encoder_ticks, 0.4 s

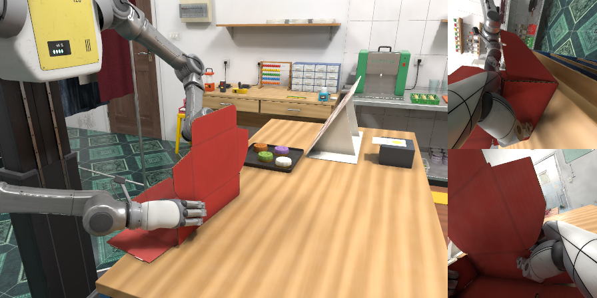R joints 4 30 -45 93 20 3 66, 545 -76 902, 17 87 -46, 96 -6 26, 0, tips 21 60 128, 24 74 135, 7 69 135, -12 65 131. L joints 23 52 -74 103 -7 -8 -4, 518 137 880, 66 -13 -74, 14 99 -5, 15, tips 16 -35 133, 25 -66 134, 6 -66 133, -11 -65 130. Torso joints 913. Base. Camera 944 -758 1366, -39 85 -35, 91 41 -1
2099,2388,1536,3102,2270,2082,2795,0,21,60,128,24,74,135,7,69,135,-12,65,131,2314,2640,1202,3217,1969,1957,2005,15,16,-35,133,25,-66,134,6,-66,133,-11,-65,130,913,0,0,2048

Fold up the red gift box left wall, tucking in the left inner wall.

2102,2390,1526,3094,2276,2079,2799,0,22,76,118,22,53,129,6,59,131,-11,62,130,2344,2631,1193,3181,1988,1994,2004,17,16,-34,132,25,-68,133,6,-68,133,-11,-69,130,913,0,0,2048
